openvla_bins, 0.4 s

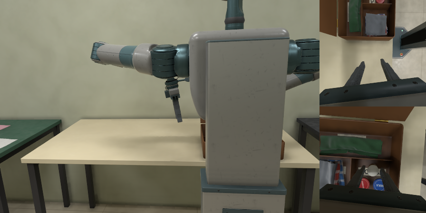R 522 165 1291, 6 92 39, 98 2 -19, 57. L 101 62 1289, 21 96 20, 4 20 -98, 61. Base. Camera 535, -4 -97 -23

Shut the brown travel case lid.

127 99 121 128 128 128 114 127 98 120 128 128 128 141 128 128 128
